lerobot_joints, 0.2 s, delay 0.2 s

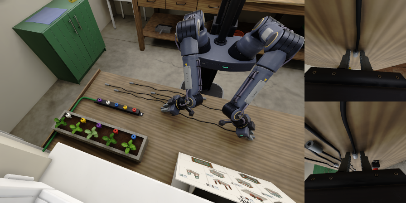R joints -9 70 -2 71 -63 73 -39, 562 -245 16, -4 -67 -74, 100 -6 0, 24. L joints -12 73 -7 67 -61 69 -46, 592 232 16, 5 67 -74, -100 7 0, 24. Torso joints 509. Base. Camera 990 -128 776, -50 -22 -84, -32 94 -6
{"right_j1.pos": -8.7, "right_j2.pos": 70.1, "right_j3.pos": -2.4, "right_j4.pos": 71.0, "right_j5.pos": -62.6, "right_j6.pos": 73.1, "right_j7.pos": -39.1, "right_grip.pos": 22, "left_j1.pos": -12.5, "left_j2.pos": 72.5, "left_j3.pos": -7.2, "left_j4.pos": 67.0, "left_j5.pos": -61.1, "left_j6.pos": 69.2, "left_j7.pos": -46.0, "left_grip.pos": 22, "t1.pos": 509.1, "forward.pos": 0.0, "left.pos": 0.0, "turn_left.pos": 0.0}

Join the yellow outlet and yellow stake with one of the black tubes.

{"right_j1.pos": -8.6, "right_j2.pos": 70.2, "right_j3.pos": -2.3, "right_j4.pos": 71.0, "right_j5.pos": -62.5, "right_j6.pos": 73.0, "right_j7.pos": -39.2, "right_grip.pos": 0, "left_j1.pos": -12.3, "left_j2.pos": 72.6, "left_j3.pos": -7.2, "left_j4.pos": 67.1, "left_j5.pos": -61.0, "left_j6.pos": 68.9, "left_j7.pos": -46.1, "left_grip.pos": 0, "t1.pos": 508.5, "forward.pos": 0.0, "left.pos": 0.0, "turn_left.pos": 0.0}
